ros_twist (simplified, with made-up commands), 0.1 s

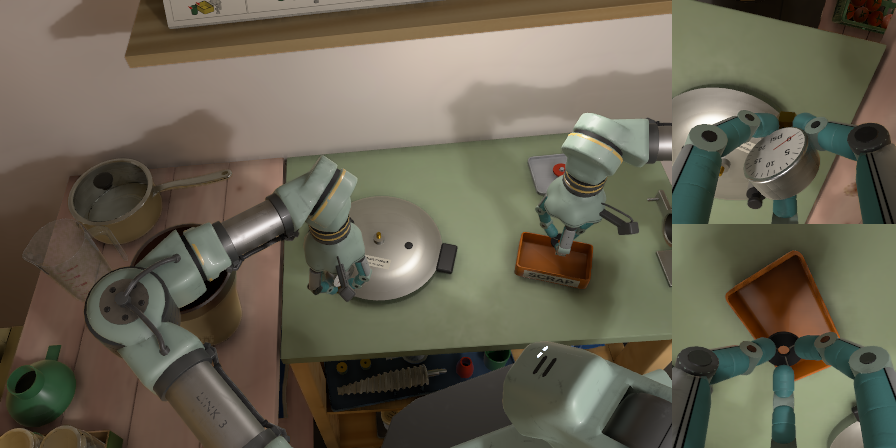R 423 -278 80, 0 0 -100, 9 100 0, 18, tips 0 -16 145, 17 9 145, -14 8 145. L 459 114 121, -1 0 -100, -42 91 1, 15, tips 0 17 146, 13 -6 146, -13 -6 146. Base. Camera -18 187 962, 57 -10 -82, -31 -95 -10

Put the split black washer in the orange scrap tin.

right_twist: {linear: {x: -0.001, y: 0.001, z: -0.080}, angular: {x: 0.00, y: 0.00, z: 0.00}}
right_gripper: {position: 0.003}
right_thumb: {thumb_x: 0.000, thumb_y: 0.000, thumb_z: 0.000}
right_index: {index_x: 0.000, index_y: 0.000, index_z: 0.000}
right_middle: {middle_x: 0.000, middle_y: 0.000, middle_z: 0.000}
left_twist: {linear: {x: 0.000, y: 0.000, z: 0.000}, angular: {x: 0.00, y: 0.00, z: 0.00}}
left_gripper: {position: 0.000}
left_thumb: {thumb_x: 0.000, thumb_y: 0.000, thumb_z: 0.000}
left_index: {index_x: 0.000, index_y: 0.000, index_z: 0.000}
left_middle: {middle_x: 0.000, middle_y: 0.000, middle_z: 0.000}
cmd_vel: {linear: {x: 0.000, y: 0.000}, angular: {z: 0.00}}
